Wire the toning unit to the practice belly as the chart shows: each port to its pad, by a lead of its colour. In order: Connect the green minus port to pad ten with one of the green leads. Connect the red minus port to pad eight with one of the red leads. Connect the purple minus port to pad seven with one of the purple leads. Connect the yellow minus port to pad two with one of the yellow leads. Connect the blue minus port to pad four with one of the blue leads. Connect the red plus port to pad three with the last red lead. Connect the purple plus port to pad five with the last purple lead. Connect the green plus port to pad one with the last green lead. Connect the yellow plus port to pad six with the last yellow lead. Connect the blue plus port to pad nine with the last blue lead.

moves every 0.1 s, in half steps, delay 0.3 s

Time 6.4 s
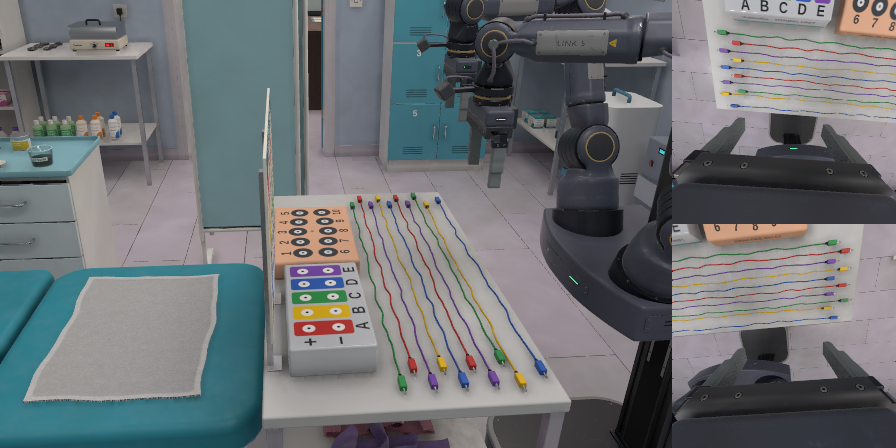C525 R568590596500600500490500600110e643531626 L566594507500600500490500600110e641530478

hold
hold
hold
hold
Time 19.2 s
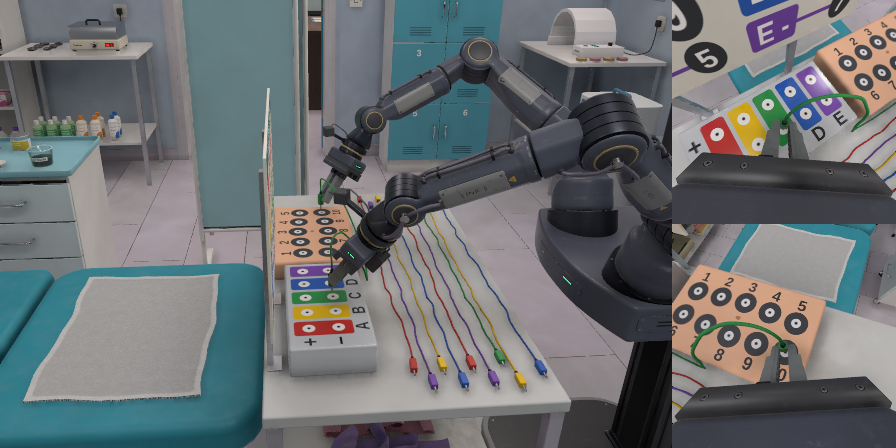C525 R492648600450582471449500586011e589567640 L501643494451582529551500586011e599561460

hold
hold
hold
hold
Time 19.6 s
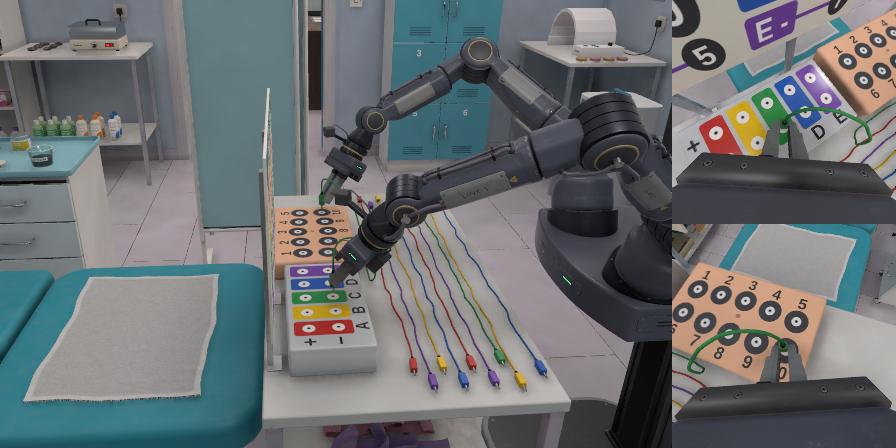C525 R492648600451582471449500586011e589567640 L501643494451582529551500586011e599561460

R500504502 L500504500
R500510502 L500508500500500502500
R500512502 L500512500
R502510500 L502512498
R504510500 L504510498
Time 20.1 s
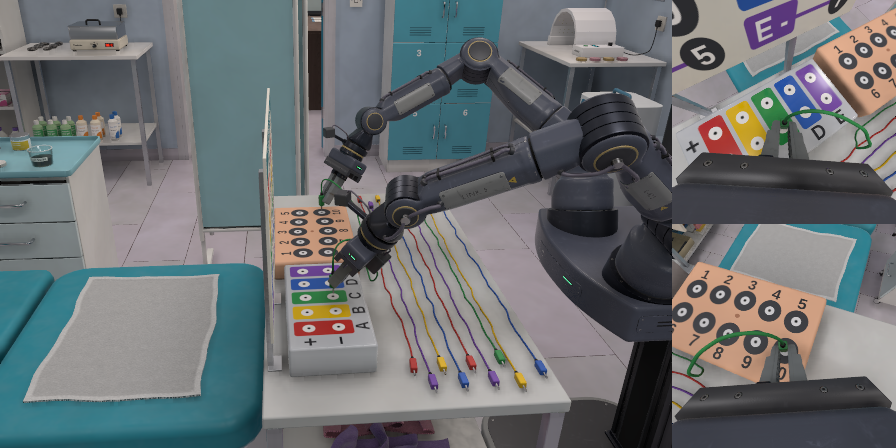C525 R492649601451582471449500586011e589567640 L501644495451582529551500586011e599561460

R504514500 L504512498
R502514500 L502510500
R502508500
hold
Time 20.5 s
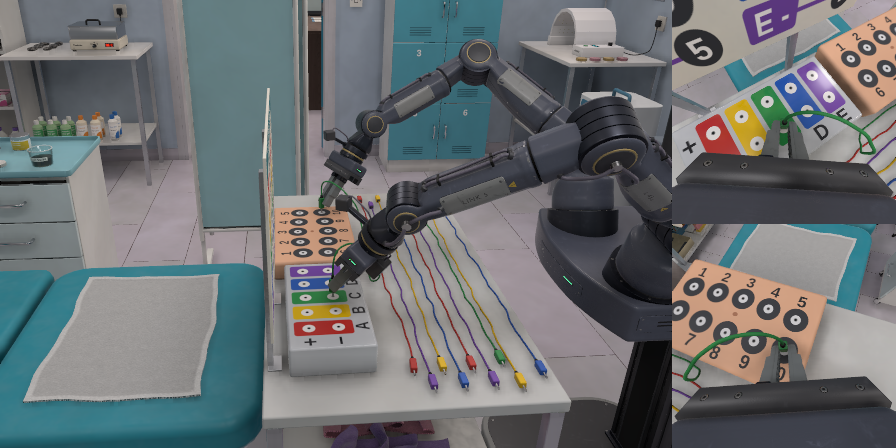C525 R492651601450582471449500586011e588568641 L501646494450581529551500586011e598562460

R502502500500502500500
hold
hold
R502512500 L502512500
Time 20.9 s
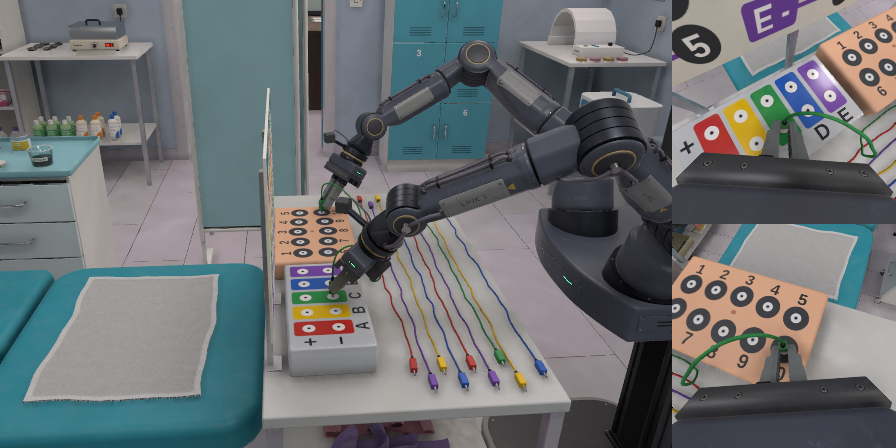C525 R492652601450582470449500586011e588569641 L501647494450582529551500586011e598562460

R502522500 L502522500
R502528500 L502528500
R502532500 L504532500
R502526500
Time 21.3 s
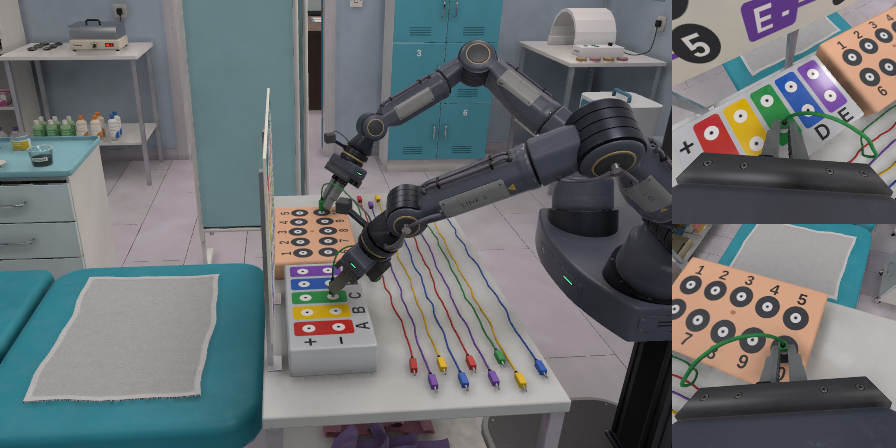C525 R492652601449581471450500586011e588569641 L501647494450581529551500586011e597563460

L504524500
hold
hold
R502512500 L502512500
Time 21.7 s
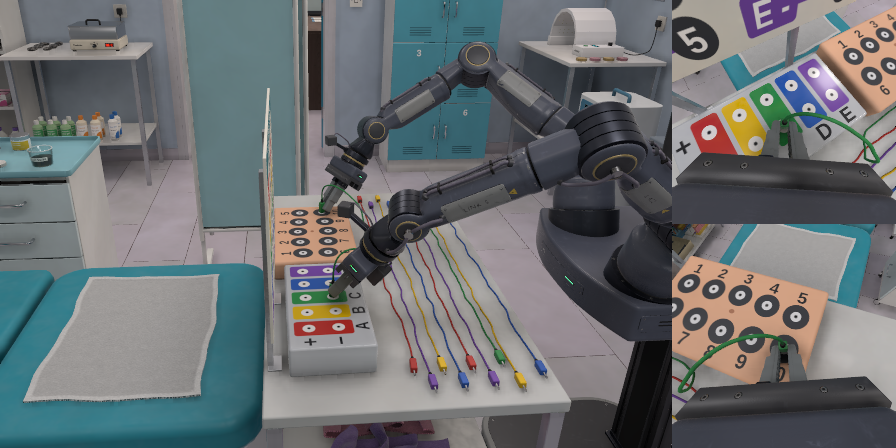C525 R492654601448580470450500586011e587570641 L501649494448580530551501586011e597564459

R500502500 L502500500
R500498500 L500496500
R500496500 L500494500
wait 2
R500494500500500500511 L502494500500500500511
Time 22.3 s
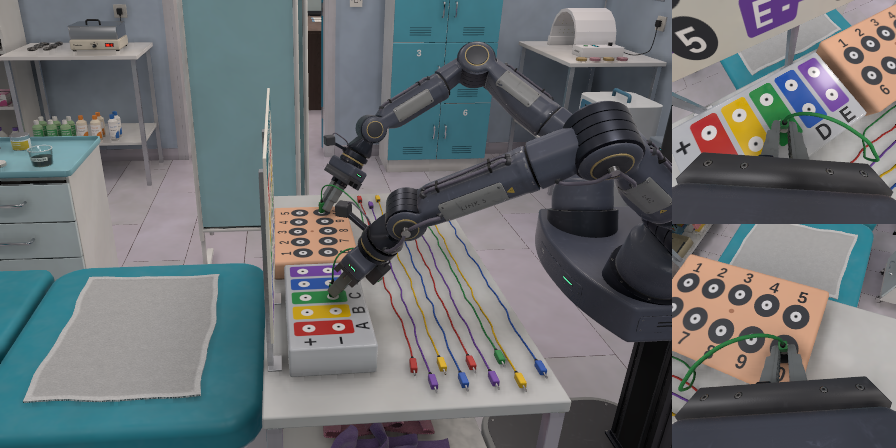C525 R492654601450582470449500586011e587570641 L501649494451582530551500586011e597563460

hold
L502494500500500502500
hold
hold
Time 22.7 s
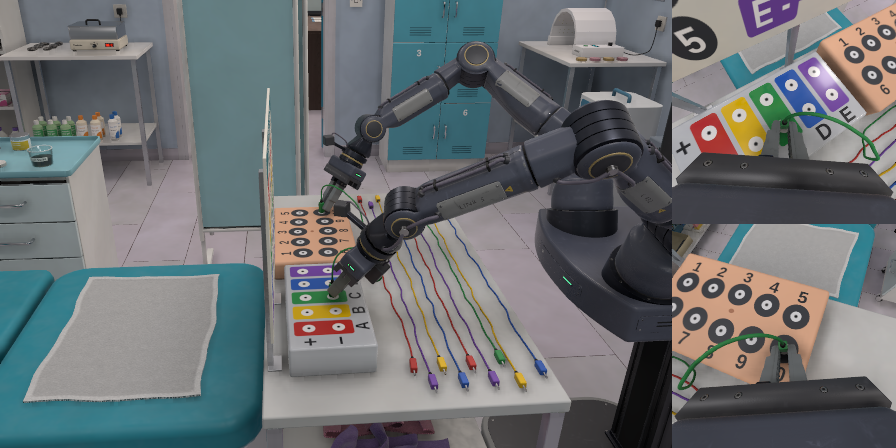C525 R492654601451582471449501586011e587570641 L501649494451582529551500586011e597563460

hold
R510490503 L509492495
R523470510 L521470488
R531450517508496497500e529470509 L532450483494504495500
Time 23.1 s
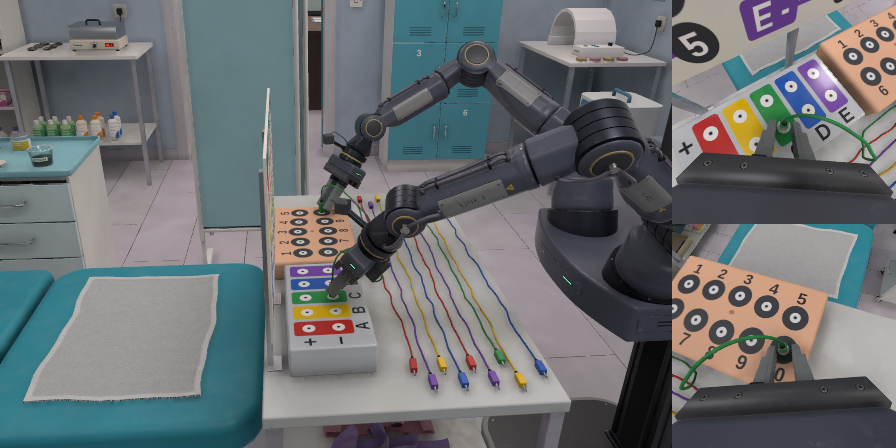C525 R492653601451582471449500586022e587569640 L501648494450582529551500586022e597563460

R532444519519488492500e523466494 L534446481483510488500
R532444523528482485500e514464479 L530448479473514483500
R532442523536478481500e507466471 L530446479466516479500
R532444525540478480500 L534446477464518476500
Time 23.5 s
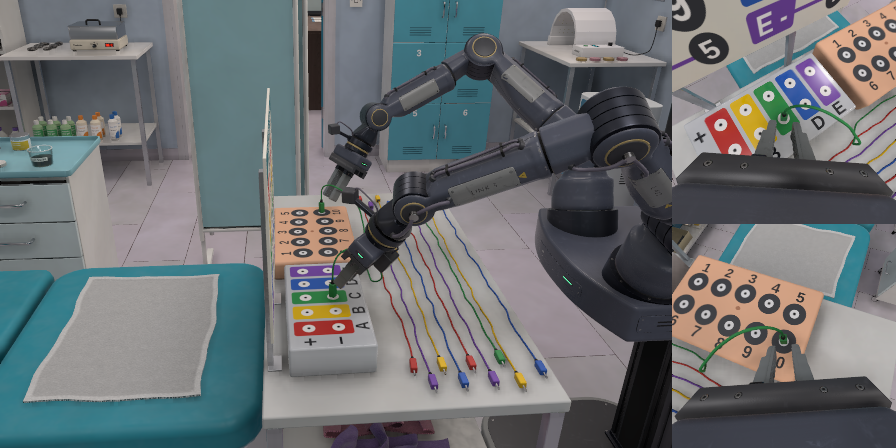C525 R496646604453584473447497585022e592565642 L505641492453584528553502585022e601558459

R531446529540478480500 L537446475462520476500
R533450535540476480500 L539452472462520476500
R532456543540476480500 L543460468462520476500
R532468547540476480500 L548474464462520474500
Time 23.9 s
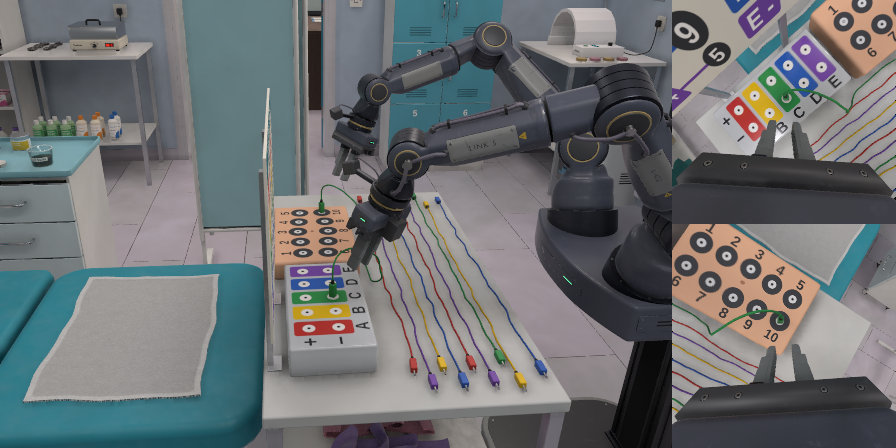C525 R503634609467594490434485573022e594557637 L512629487469595511564512575022e604552466

R531478553540476478500 L550486463462520474500
R529490555540478480500 L548502462462518476500
R527502557540478480500 L546514462462518476500
R523512554540476480500 L541526466464520476500
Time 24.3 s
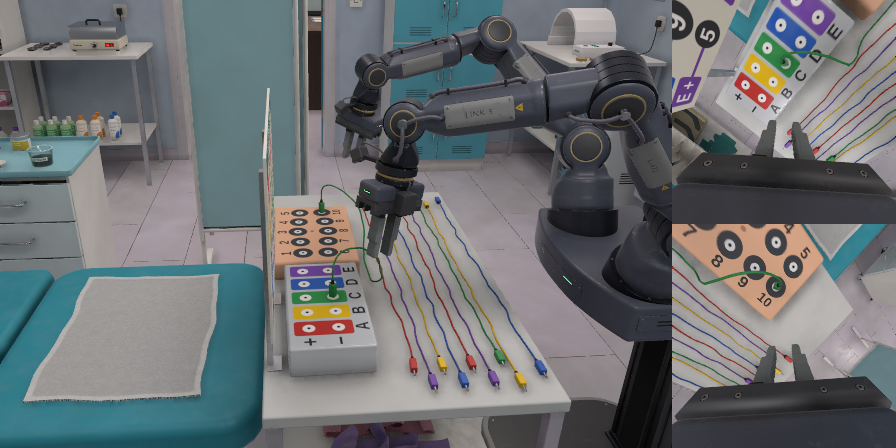C525 R509626619482597514419477554022e595553631 L521622480487598487578519560022e605548472

R519524550538476480500 L535536469464520476500
R518534544538478480500 L529542473464518476500
R514542540540476480500 L524548476462520476500e465526525
R509548533540476482500 L518552478462520478500
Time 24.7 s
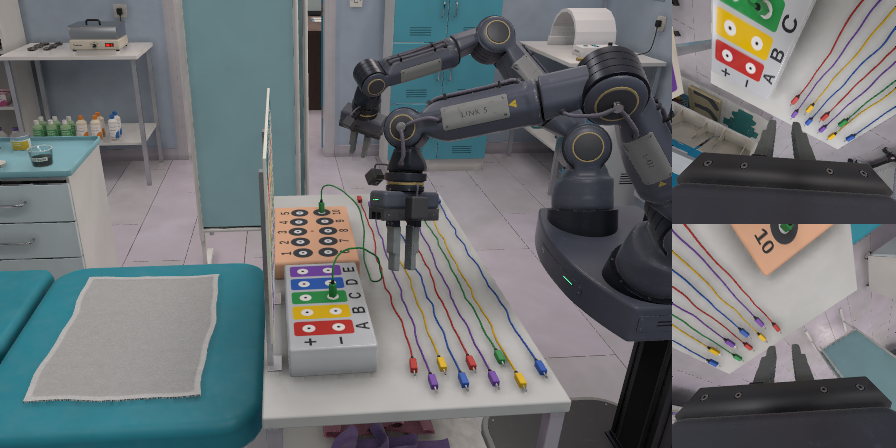C525 R514627631491591540408477531022e593553628 L530626472499592461589518542022e604547477

R507550527540478482500 L514554481464518478500
R506552523538478482500 L511552485466518479500
R502546516534480483500e464538480 L507546489470516481500
R503542512527484487500 L507544491475514484500
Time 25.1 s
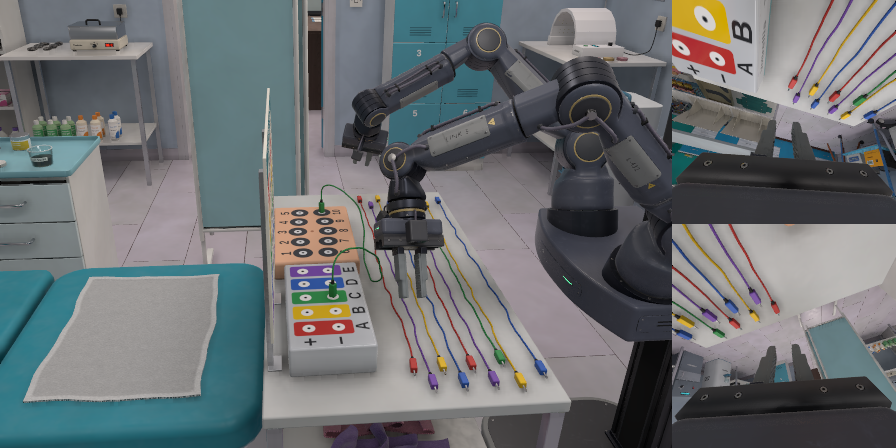C525 R517637639495577564401486509022e588556624 L535637467507577437596512524022e597552482

R503546510521488490500 L507546491481510488500
R501542508513492495500 L505540492487506493500
R502532504 L503532492
R504520504 L503522494
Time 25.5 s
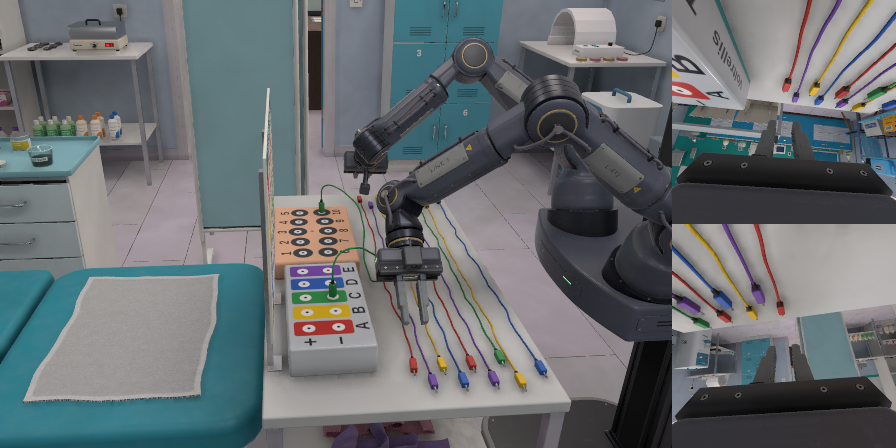C525 R517648643493560579400498493022e580564619 L536648464508561421599502512022e589560490

R502508502500500500500
R502502500
R502498498
hold
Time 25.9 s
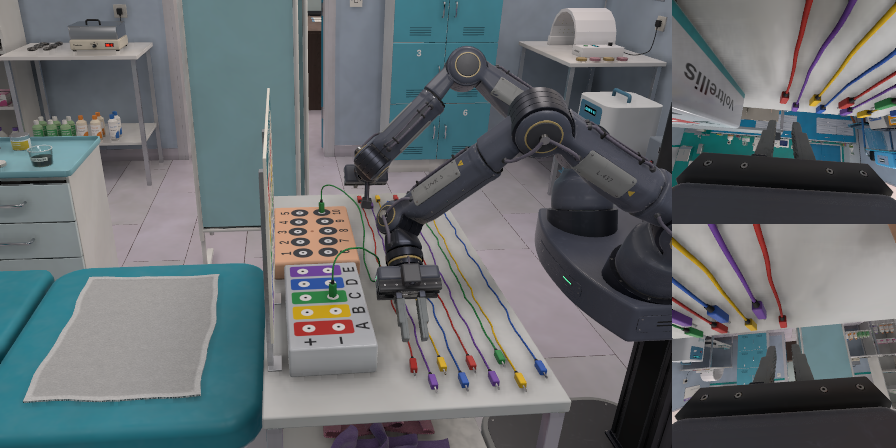C525 R517654644492557581400500491022e577568618 L536654463508557418599500510022e585566492

hold
R499514506 L501516492500506500500
R499532512500498500500 L499532486500512500500
R499540512 L499540486500514500500
R501536506 L501538490500512500500
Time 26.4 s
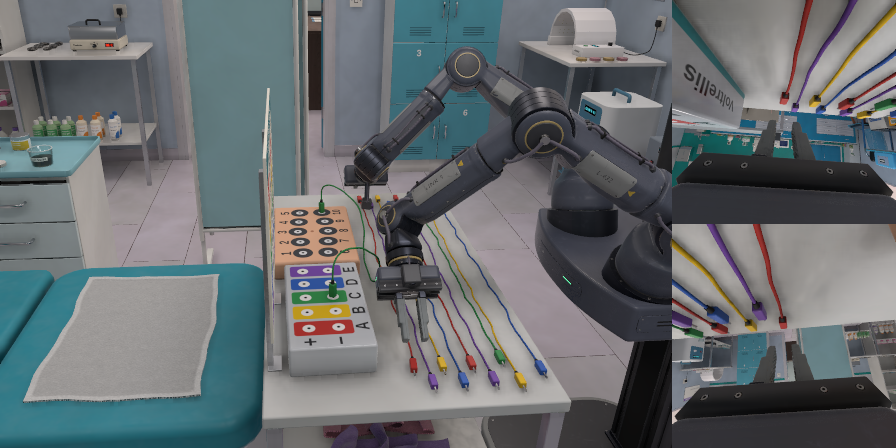C525 R517654644492557581400500490022e577569618 L536654463508557418600500510022e585566492

R502528502 L503530494500508500500
R502516500 L502518498
R502506498
hold
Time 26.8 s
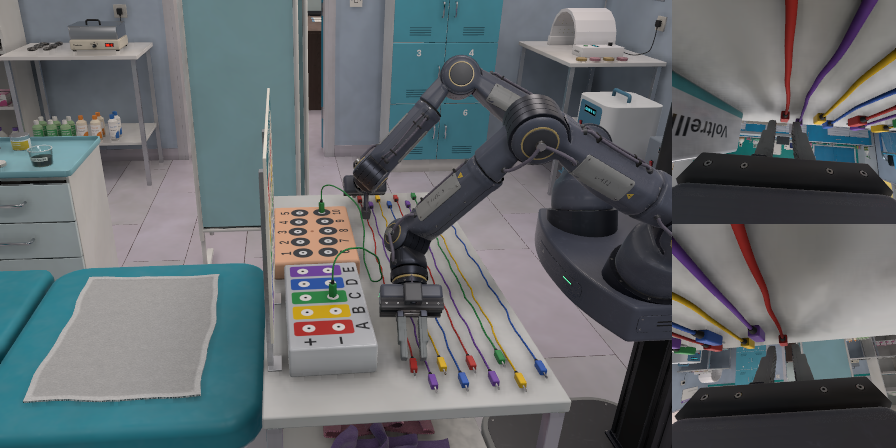C525 R516663646492557581401500490022e574573618 L536663461500557418600500500022e583569492

hold
R502498500500500500478 L502498500500500500478
hold
hold
hold
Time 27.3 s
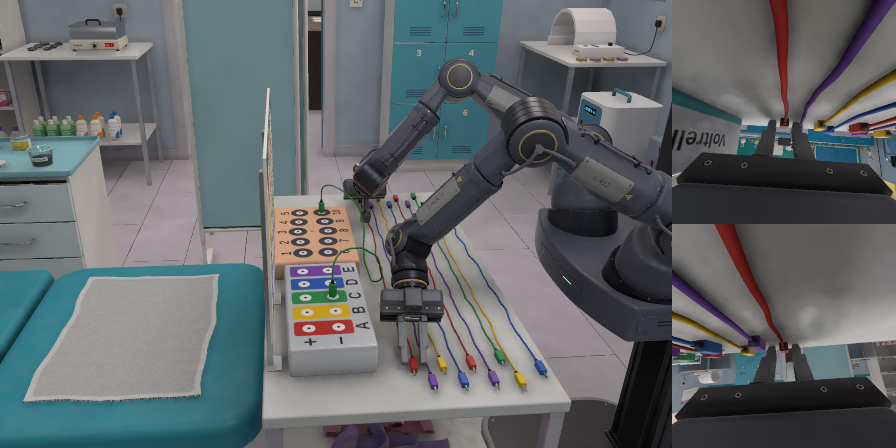C525 R516665646492557581401500490022e573575618 L536664461500557418600500500022e583570492

hold
hold
hold
hold
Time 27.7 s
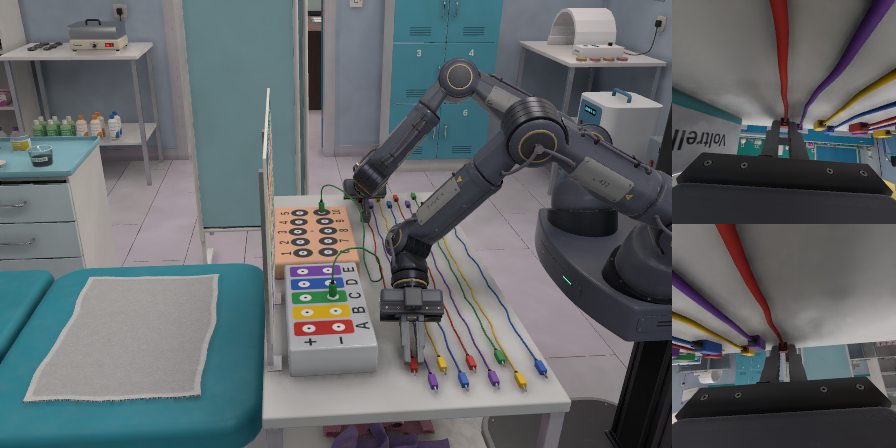C525 R516665646492558581401500490011e573575618 L536664461500557418600500500011e583570492

R501472488 L501480506502500502500
R500446474496502502500e514472501 L499458514504498504500
R500432462485508507500 L496442518513490509500
R498432460475514512500 L494438516523484514500
R493430451464518515500 L491434513532478521500
R489432445460520516500 L485434511538474526500
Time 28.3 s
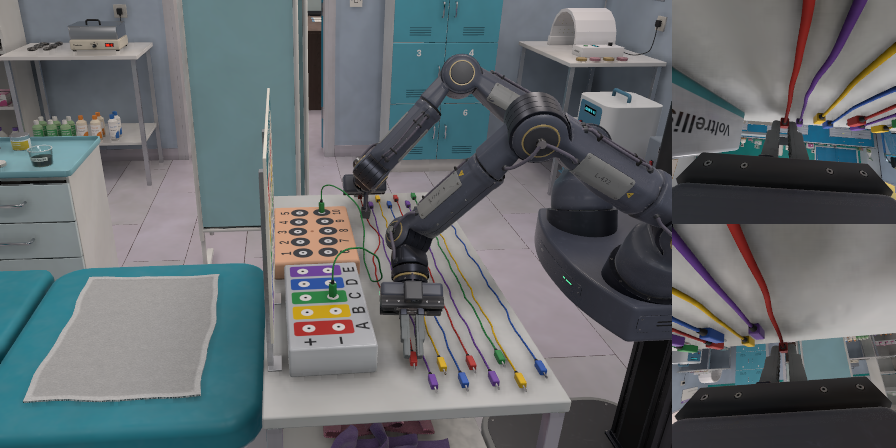C525 R516659644492558581401499490011e575572618 L535660462499558419600501500011e584567492

R486438440458520516500 L479434508538474526500
R482440436456522518500 L473434505538474526500
R480446436458522516500 L472438503538474526500
R476448431458522516500 L466438501540474528500
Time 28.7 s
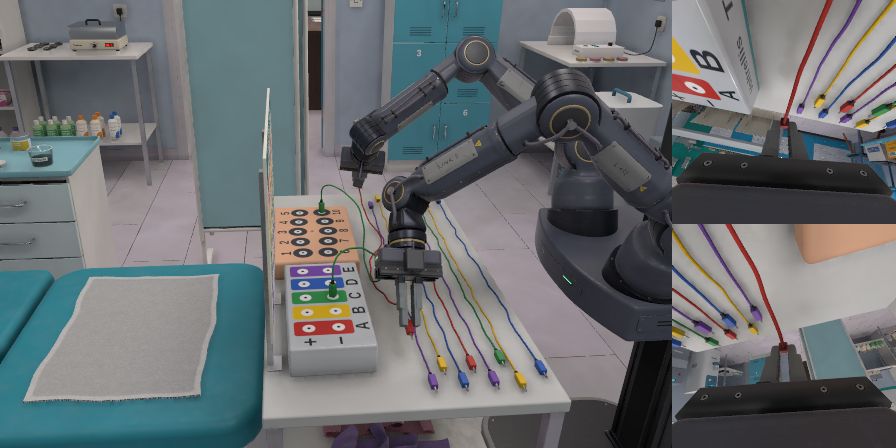C525 R515645633494575566401489504011e582562620 L533647466501575433598514517011e593556485

R473454425458520518500 L462442500540474528500
R471460425458520518500 L458446500538474526500
R471466425456522518500e497508510 L452450499538474526500
R471470425456522518500 L448458499538474526500
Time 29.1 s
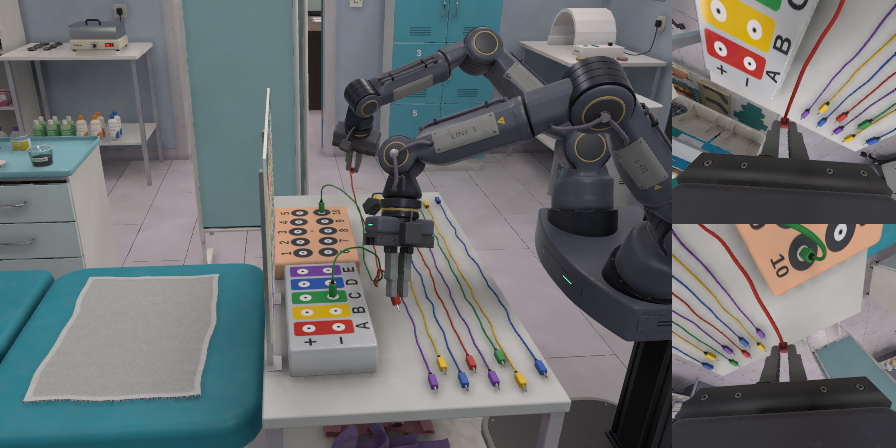C525 R510633619492591540405481525011e585558622 L526633467495590457588524541011e600550476

R469478423458522518500 L443468503538474528500
R467484421458520518500 L439482504538474528500
R465496420458520518500 L439502506538474526500
R463508422456522518500 L443524509538474526500
